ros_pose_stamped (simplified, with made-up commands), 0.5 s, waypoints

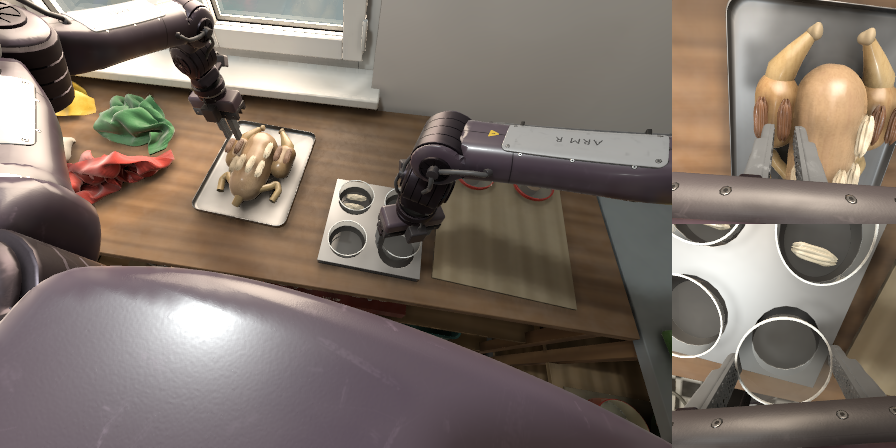R 414 -19 86, 0 0 -100, 51 -86 0, 85. L 553 469 102, 1 -6 -100, 11 -99 6, 18. Base. Camera 117 25 661, 44 16 -89, 34 -94 0
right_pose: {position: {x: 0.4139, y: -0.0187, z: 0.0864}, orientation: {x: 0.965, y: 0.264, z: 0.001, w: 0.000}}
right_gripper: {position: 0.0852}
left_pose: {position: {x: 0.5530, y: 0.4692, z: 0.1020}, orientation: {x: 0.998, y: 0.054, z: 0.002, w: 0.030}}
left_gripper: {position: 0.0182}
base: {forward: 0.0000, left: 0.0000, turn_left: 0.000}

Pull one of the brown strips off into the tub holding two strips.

right_pose: {position: {x: 0.4143, y: -0.0196, z: 0.0864}, orientation: {x: 0.965, y: 0.263, z: 0.001, w: 0.000}}
right_gripper: {position: 0.0797}
left_pose: {position: {x: 0.5534, y: 0.4700, z: 0.0912}, orientation: {x: 0.998, y: 0.055, z: 0.004, w: 0.027}}
base: {forward: 0.0000, left: 0.0001, turn_left: 0.000}
